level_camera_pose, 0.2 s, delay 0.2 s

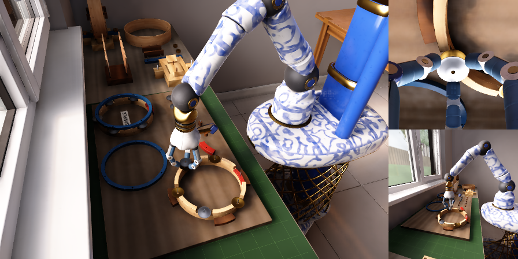R -18 690 619, 0 100 0, -20 0 -98, 33, tips 0 -24 146, 21 12 147, -21 13 147. Base. Camera 758, 1 67 75, 100 -1 0
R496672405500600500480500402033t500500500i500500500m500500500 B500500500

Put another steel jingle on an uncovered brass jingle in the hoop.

R495674405500600500480500402018t500504499i496497498m505497499
